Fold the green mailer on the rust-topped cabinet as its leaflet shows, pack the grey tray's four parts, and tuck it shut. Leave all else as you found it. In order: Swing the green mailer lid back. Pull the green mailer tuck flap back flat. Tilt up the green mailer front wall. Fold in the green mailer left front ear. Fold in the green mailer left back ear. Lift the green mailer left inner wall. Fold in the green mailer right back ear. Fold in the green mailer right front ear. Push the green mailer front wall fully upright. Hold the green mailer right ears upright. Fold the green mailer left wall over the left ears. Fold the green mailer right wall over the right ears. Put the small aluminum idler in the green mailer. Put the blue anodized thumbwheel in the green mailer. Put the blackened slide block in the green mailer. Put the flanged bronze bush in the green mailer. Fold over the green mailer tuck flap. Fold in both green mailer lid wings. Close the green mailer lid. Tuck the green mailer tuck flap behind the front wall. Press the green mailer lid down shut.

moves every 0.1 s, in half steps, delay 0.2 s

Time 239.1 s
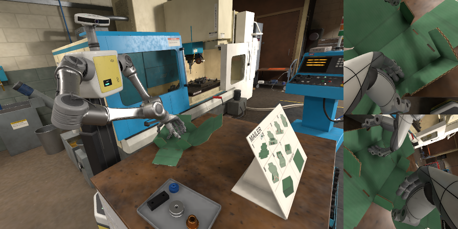C521 R500608451548587485529501596032t515527634i525575635m506575635r489575631e404539383 L472630494467594510410465527051t513483634i525415635m506415635r489414631e441596578

L504502502i500504500m500505500r500505500e522490502
L504502502500500502500i500504500m500505500r500505500e516492500
L504502502500500502500i500504500m500505500r500505500
L504502500500500504500i500504500m500505500r500505500
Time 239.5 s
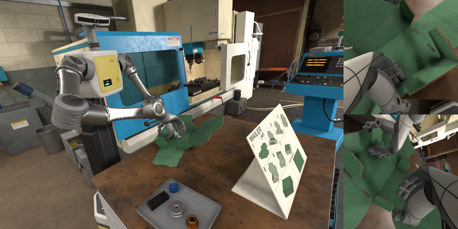C521 R500608451548587485529501596032t515527634i525575635m506575635r489575631e404539383 L473630493465593510411464526046t513484634i525422635m506422635r489421631e445594578

L504502500i500504500m500505500r500505500
L506502500500500502500i500504500m500499500r500505500
L504502500502500502500i500504500m500498500r500505500
L504502502i500504500r500505500
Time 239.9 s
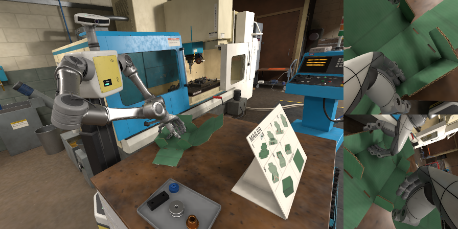C521 R499608451548587485529501596032t515527634i525575635m506575635r489575631e404539383 L474631493464593510411462526042t513486634i525428635m506428635r489428631e446594578

L504502502500500502500i500504500r500505500
L506502502500500504500i500504500r500505500
L504504500t501483499i499505499m500502500r500499500
L504508500t503468494i498511496m500506499
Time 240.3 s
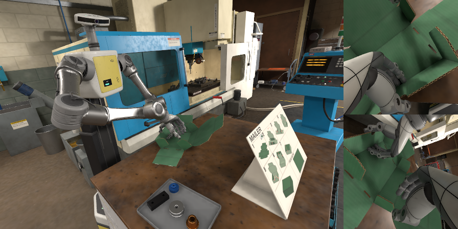C521 R499608451548587485529500596032t515527634i525575635m506575635r489575631e404539383 L475631493462592511412461526039t513486634i525433635m506428635r489434631e447593577

L500512502t504460489i498517493m500509497r500498500
Lt501475491i498516492m500507497r500504498
Lt499483494i497520492m500510498
Lt498484494m500508499r500504499
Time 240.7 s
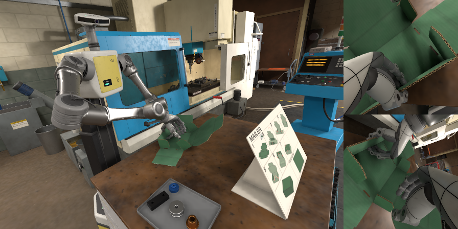C521 R500608451548587485529500596032t515527634i525575635m506575635r489575631e404539383 L476632492461592512412460526005t517459630i524440633m506437632r489434631e447593576

Lt498482493i495519493m500508499
L498500502t499477491i492516494m500508499
R498500502 Lt499476490i493517493m499508498r500501500
R492514504502504502500 Lt499474489i496520491m499509497r500502500
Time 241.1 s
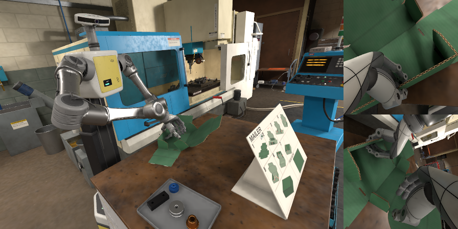C521 R500608451548587485529501596032t515527634i525575635m506575635r489575631e404539383 L476633492461592511412460525000t517461631i528446632m506443632r489439630e447593577

R486528506502506504500 Lt499473489
R484536506502508504500 Lt498473488
R486536504502508502500 Lt498472488r500502500
R490538504500506502500 Lt498472488
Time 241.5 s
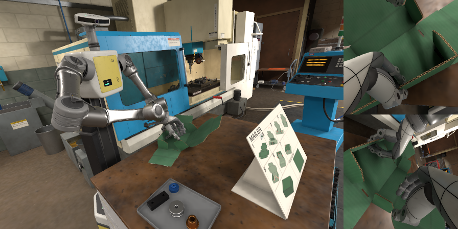C521 R498611452546588485531500595032t515527634i525575635m506575635r489575631e402542384 L477633492462592511412460526000t517462632i524448634m506445633r489441630e447593577

R496538506 Lt497472488i496518491
R500538506 Lt497472488r500502500
R500536506 Lt497472488
R498522504 Lt496472488
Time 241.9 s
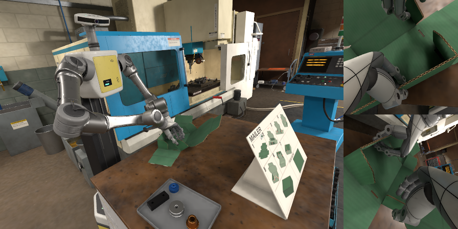C521 R496620452544588484534500594032t515527634i525575635m506575635r489575631e400549386 L476633492462592511412461526000t517462632i524448634m506445633r489442630e447593577

Lt496472488r500502500
Lt495472488
Lt495472488i496518490r500502499
Lt495472488r500503499
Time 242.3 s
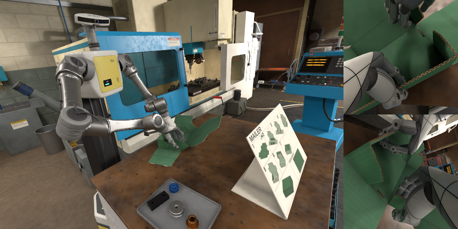C521 R496625452544588484534500594032t515527634i525575635m506575635r489575631e400552388 L476633492462592511412461526000t517462632i524448634m506445633r489444630e447593577

Lt494472488r500502499
Lt494472488i496517491
Lt493472488i496516491r500502499
Lt493472488i496517491
Lt493472488
Lt492472488
Lt492472488
Rt500502500i500497500m500497500r500496500 Lt491473488
Rt501503500i500496500m500495500r500495500 Lt491473488
Ri500496500m500495500r500495500 Lt491472488m500507497
Rt500503501i500496500m500495500r500495500 Lt491472488
Ri500496500m500495500r500495500 Lt491472488i496517491m500506497r500503499
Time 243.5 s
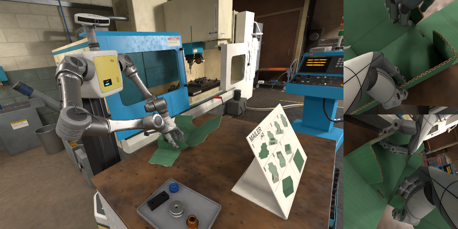C521 R496625452544588484534500594028t515528634i525572635m506572635r489572631e400552388 L476633492462592511412461526000t517463632i524448634m506445633r489445630e447593577

Rt501504500i500496500m500495500r500495500 Lt491472488
Rt501505500i500496500m500495500r500495500 Lt491472488i496516492
Rt501505500i500496500m500495500r500495500 Lt491472488
Rt501504500i500495500m500495500r500495500 Lt491472488i496515492
